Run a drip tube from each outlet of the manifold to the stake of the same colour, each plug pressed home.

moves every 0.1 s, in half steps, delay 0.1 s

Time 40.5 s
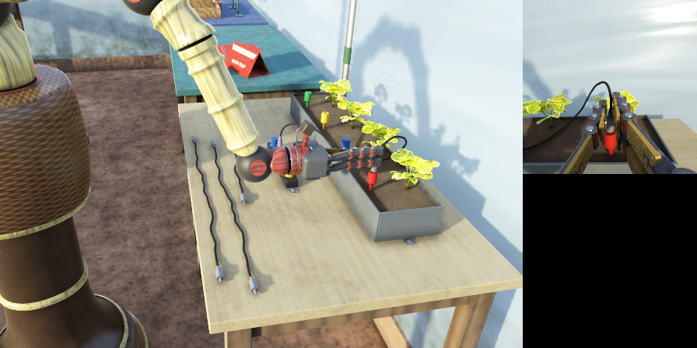C530 R570621494597501524524499403010e450535492

R487568508
hold
hold
R487574508501500520500
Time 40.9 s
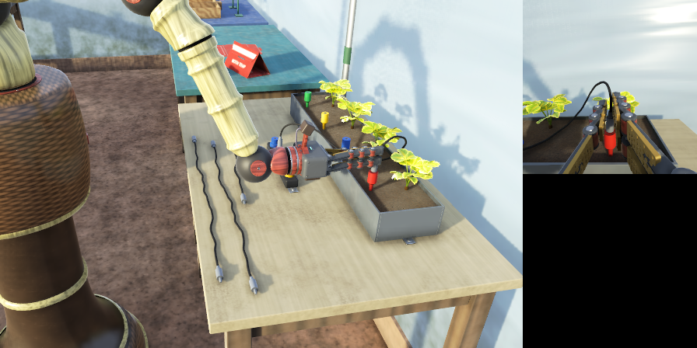C530 R570621494597500524524499403010e450535492

R487578508
R485580508
hold
hold
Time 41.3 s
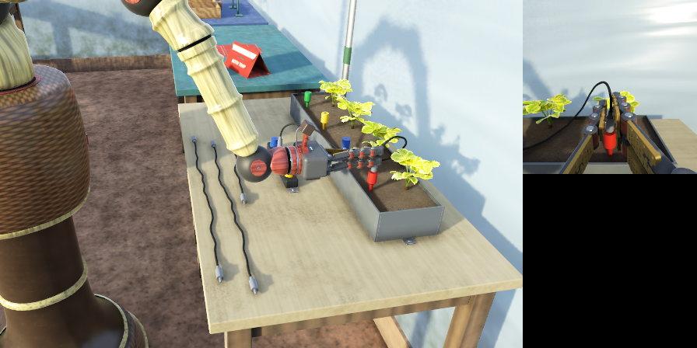C530 R570621494597500524524499403010e450536492

R489554506500498516500
R492532503502498510500
R494514501503500506500
R496500503503500504500
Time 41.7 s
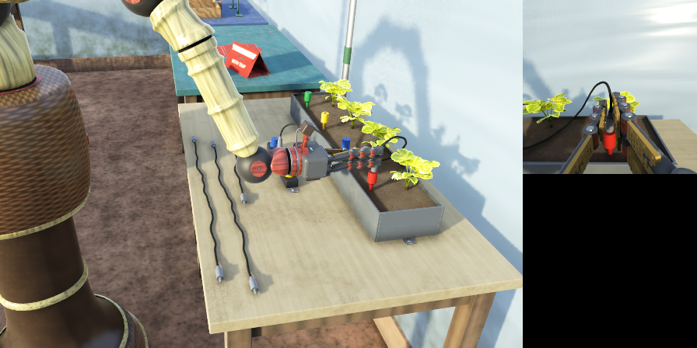C530 R570621494597500525525499403009e449535492

R496496503
hold
hold
hold
